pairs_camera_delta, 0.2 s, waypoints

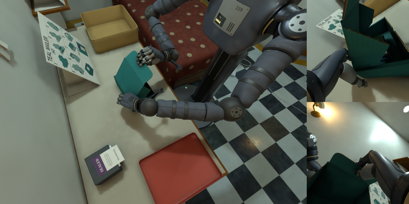R -59 -181 670, -83 56 -9, -14 -36 -92, 0, tips 15 40 124, 21 53 126, 4 53 126, -12 55 121, -28 55 110. L -120 13 742, -19 35 92, 76 64 -9, 90, tips 14 6 124, 20 -99 125, 4 -99 125, -12 -100 122, -28 -99 105. Camera 1513, 3 -48 -88

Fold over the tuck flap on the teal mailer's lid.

R: position x=-2 y=+8 z=+13 rotation rx=-5.5 ry=-7.0 rz=+3.6 thumb thumb_x=+3 thumb_y=+18 thumb_z=-8 index index_x=-1 index_y=-11 index_z=-5 middle middle_x=+0 middle_y=-5 middle_z=-3 ring ring_x=+0 ring_y=-1 ring_z=+0 little little_x=+0 little_y=-5 little_z=-1 | L: position x=-1 y=+0 z=+1 rotation rx=+0.0 ry=+0.1 rz=+0.1 grip=-1 thumb thumb_x=+0 thumb_y=+0 thumb_z=+0 index index_x=+1 index_y=+1 index_z=+0 middle middle_x=+0 middle_y=+0 middle_z=+0 ring ring_x=+0 ring_y=+0 ring_z=+0 little little_x=+0 little_y=+0 little_z=+0
